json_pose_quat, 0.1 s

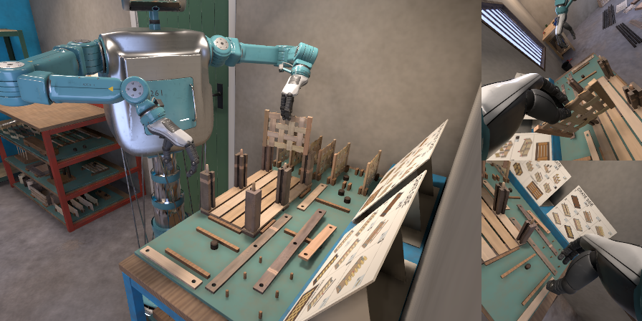R 478 -102 279, 0 0 -100, 82 58 0, 50, tips 15 14 125, 21 79 126, 4 79 126. L 397 323 340, 2 -3 -100, -56 83 -4, 1, tips 15 -38 124, 24 -54 125, 7 -54 125. Base. Camera 1197 -357 655, -77 48 -43, 52 86 2
{"right": {"position": [0.478, -0.102, 0.279], "rotation": [0.002, -0.459, -0.888, 0.001], "gripper": 0.050, "thumb": [0.015, 0.014, 0.125], "index": [0.021, 0.079, 0.126], "middle": [0.004, 0.079, 0.126]}, "left": {"position": [0.397, 0.323, 0.340], "rotation": [0.006, -0.295, 0.955, -0.019], "gripper": 0.001, "thumb": [0.015, -0.038, 0.124], "index": [0.024, -0.054, 0.125], "middle": [0.007, -0.054, 0.125]}, "base": [0.000, 0.000, 0.000]}

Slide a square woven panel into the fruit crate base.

{"right": {"middle": [0.005, 0.079, 0.126]}, "left": {"position": [0.381, 0.280, 0.348], "rotation": [0.007, -0.223, 0.974, -0.025], "gripper": 0.000, "thumb": [0.016, -0.050, 0.120], "index": [0.023, -0.048, 0.123], "middle": [0.006, -0.049, 0.123]}}
